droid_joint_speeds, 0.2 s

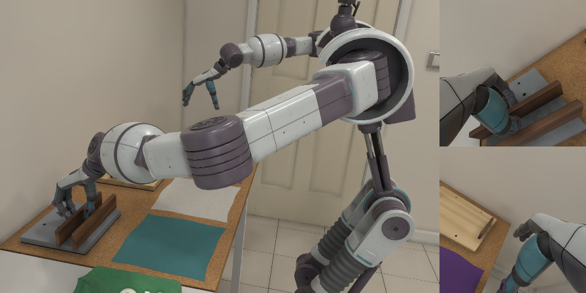R joints 90 85 -79 122 58 -55 48, 611 -428 219, 0 1 -100, 100 -2 0, 119, tips 21 -14 152, 30 130 154, 6 130 155. L joints 93 56 -94 94 48 -47 56, 790 317 59, -1 0 -100, -100 2 1, 28, tips 21 -34 153, 30 -82 155, 5 -82 154. Torso joints 504. Base. Camera 209 1259 697, 17 -92 -36, -98 -20 6

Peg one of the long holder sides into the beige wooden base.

[0.01, 0.00, 0.01, 0.00, 0.00, 0.00, 0.00, 0.00, 0.000, 0.000, 0.000, 0.000, 0.000, 0.000, 0.000, 0.000, 0.000, 0.02, -0.02, -0.08, -0.02, -0.03, 0.05, 0.05, 0.77, 0.000, 0.000, 0.000, 0.000, 0.000, 0.000, 0.000, 0.000, 0.000, -0.002, 0.000, 0.000, 0.00]
